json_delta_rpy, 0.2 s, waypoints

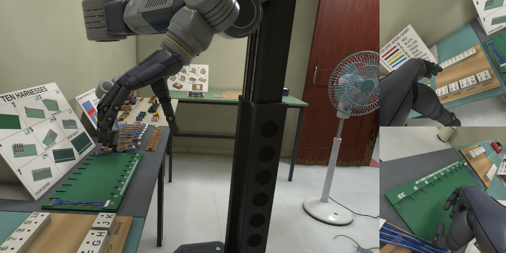R 401 -115 36, 2 1 -100, -18 98 1, 16, tips 17 25 106, 17 69 108, 6 44 74, -10 40 66, -22 39 60. L 302 381 274, 0 0 -100, -100 0 0, 96, tips 15 12 123, 21 -106 124, 4 -106 125, -13 -107 122, -28 -104 102. Base. Camera 308 833 411, -19 -94 -28, -98 19 4

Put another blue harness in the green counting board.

{"right": {"position": {"x": -7.3, "y": -45.0, "z": -4.6}, "rotation": {"roll": -0.5, "pitch": 0.5, "yaw": 3.0}, "thumb": {"thumb_x": -0.3, "thumb_y": -0.2, "thumb_z": 0.5}, "index": {"index_x": -0.2, "index_y": 0.0, "index_z": -0.1}, "middle": {"middle_x": 0.0, "middle_y": 0.0, "middle_z": 0.1}, "ring": {"ring_x": 0.0, "ring_y": -0.1, "ring_z": 0.1}, "little": {"little_x": 0.0, "little_y": 0.4, "little_z": -0.3}}, "left": {"position": {"x": 0.2, "y": -0.1, "z": 0.1}, "rotation": {"roll": 0.0, "pitch": -0.1, "yaw": 0.0}}, "base": {"forward": -0.3, "left": -0.1, "turn_left": 0.0}}
